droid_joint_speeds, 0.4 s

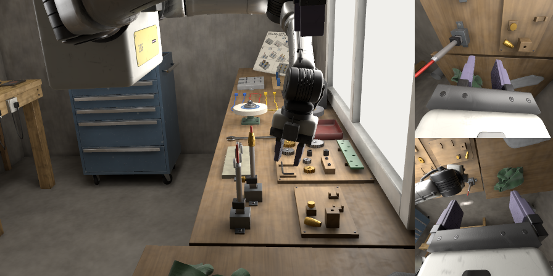R joints 101 41 -84 119 104 -98 80, 424 -146 488, 0 0 -100, 0 -100 0, 94. L joints 89 7 -122 99 96 -61 -18, 398 -18 184, -18 4 -98, 95 -27 -18, 35. Torso joints 670. Camera 327 -931 555, -12 94 -33, 99 10 -7

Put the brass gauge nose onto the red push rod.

[0.00, 0.00, 0.00, 0.00, 0.00, 0.00, 0.00, 0.00, -0.11, -0.08, -0.02, -0.28, 0.00, -0.05, -1.30, 0.63, -0.002]
